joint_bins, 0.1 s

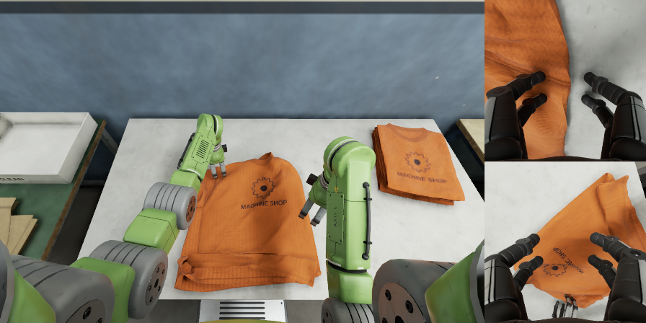R joints 4 -50 78 90 107 162 -42, 347 -216 186, 0 0 -100, -82 57 0, 69, tips 19 -43 147, 18 43 146, -18 43 146, -18 -43 146. L joints -10 20 31 32 149 101 -5, 584 104 15, -1 0 -100, 96 27 -1, 53, tips 19 33 146, 18 -36 146, -18 -35 146, -18 33 146. Torso joints 783. Base. Head 0 57. Camera 101 -1 816, 54 0 -84, 0 -100 0

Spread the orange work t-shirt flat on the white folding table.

128 128 128 128 128 128 128 141 128 128 128 128 128 128 128 128 128 128 128 128 128 128 128 128 128 128 128 89 128 127 128 128 128 128 128 128 128 128 126 128 128 128 128 128 128 128
